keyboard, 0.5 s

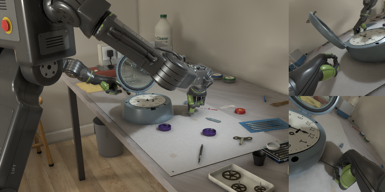R 163 554 1348, -9 100 0, 6 1 100, 0, tips 18 38 106, 19 51 107, 7 44 68, -10 42 61, -22 40 55. L -149 528 1491, 36 93 -9, -88 31 -36, 0, tips 33 -78 94, 29 -110 122, 5 -40 64, -10 -38 59, -22 -37 54. Base. Camera 554, -1 33 94, 100 4 0

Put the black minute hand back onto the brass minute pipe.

R> d3 r2 s2 index 0 1 1 middle 0 0 1
